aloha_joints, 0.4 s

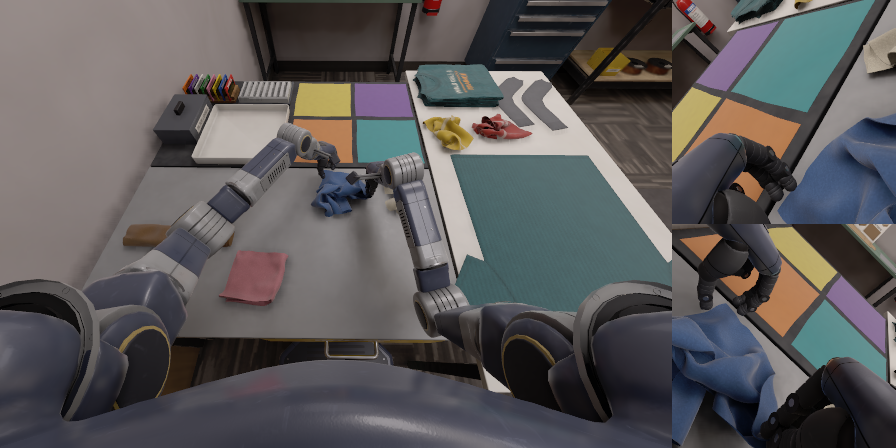R joints 2 24 -16 91 2 -77 8, 553 -110 825, 0 0 -100, 99 14 0, 0, tips 15 42 126, 26 47 125, 6 52 127, -10 43 56, -22 42 51. L joints 10 55 -56 50 44 -52 -1, 659 32 798, 0 0 -100, -86 52 0, 34, tips 15 -22 124, 24 -71 125, 6 -71 125, -10 -41 66, -21 -39 59. Torso joints 556. Base. Head 0 60. Camera 101 0 1400, 50 0 -87, 0 -100 0
[0.167, 0.962, -0.978, 0.877, 0.762, -0.907, -0.022, 0.35, 0.015, -0.022, 0.124, 0.024, -0.071, 0.125, 0.006, -0.071, 0.125, -0.010, -0.041, 0.066, -0.021, -0.039, 0.059, 0.029, 0.414, -0.288, 1.588, 0.032, -1.337, 0.141, 0.00, 0.015, 0.042, 0.126, 0.026, 0.047, 0.125, 0.006, 0.052, 0.127, -0.010, 0.043, 0.056, -0.022, 0.042, 0.051, 0.556, 0.000, 0.000, 0.000, 0.002, 1.048]

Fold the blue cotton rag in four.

[0.160, 0.938, -1.015, 0.933, 0.547, -0.932, 0.344, 0.36, 0.015, -0.022, 0.125, 0.024, -0.071, 0.125, 0.006, -0.071, 0.125, -0.010, -0.041, 0.066, -0.021, -0.039, 0.059, 0.029, 0.415, -0.287, 1.590, 0.032, -1.339, 0.141, 0.00, 0.018, 0.070, 0.114, 0.020, 0.036, 0.120, 0.005, 0.037, 0.119, -0.010, 0.043, 0.056, -0.021, 0.041, 0.051, 0.555, 0.000, 0.000, 0.000, 0.004, 1.047]
